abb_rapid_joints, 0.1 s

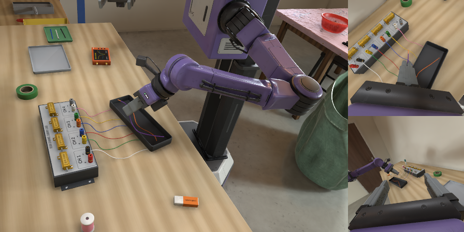R joints 134 62 35 132 70 -26 44, 445 -47 225, 32 94 -7, 93 -33 -15, 94. L joints -52 69 -128 126 66 68 -52, 458 389 84, 56 -28 -78, -69 -68 -25, 0. Torso joints 648. Camera 605 1040 630, -32 -71 -63, -95 28 16
T_ROB_R: MoveAbsJ [133.7,61.7,35.0,131.9,70.0,-26.1,44.0], vmax, fine, tool0;
T_ROB_R: g_MoveTo 94.0;
T_ROB_L: MoveAbsJ [-51.8,68.6,-128.1,125.9,65.8,67.7,-51.5], vmax, fine, tool0;
T_ROB_L: g_MoveTo 0.5;
Set_torso [648.2];

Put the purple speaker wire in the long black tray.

T_ROB_R: MoveAbsJ [133.6,61.8,35.0,131.9,70.0,-26.1,43.8], vmax, fine, tool0;
T_ROB_L: MoveAbsJ [-54.1,67.4,-127.9,131.9,66.8,66.5,-60.0], vmax, fine, tool0;
T_ROB_L: g_MoveTo 2.2;
